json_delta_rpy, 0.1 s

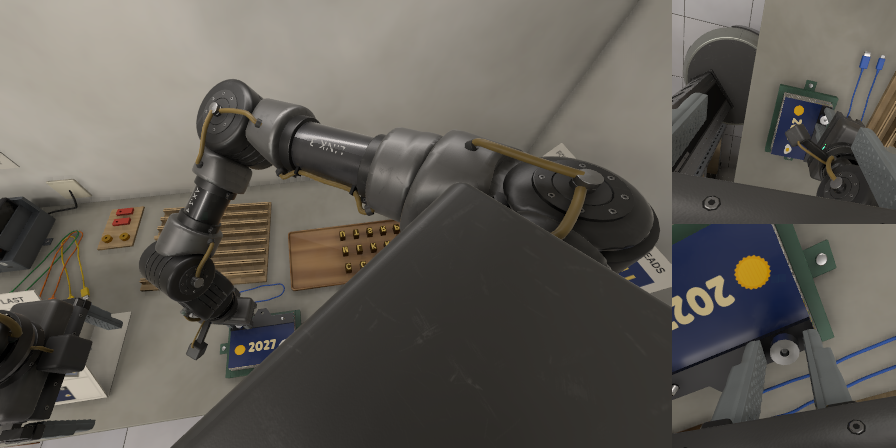R 384 -6 63, 0 0 -100, 73 68 0, 30. L 356 149 318, 0 0 -100, 81 -59 0, 110. Base. Head -44 56. Camera 101 -49 735, 40 -39 -83, -69 -72 0

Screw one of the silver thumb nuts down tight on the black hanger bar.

{"right": {"rotation": {"roll": 0.0, "pitch": 0.0, "yaw": 8.6}}}
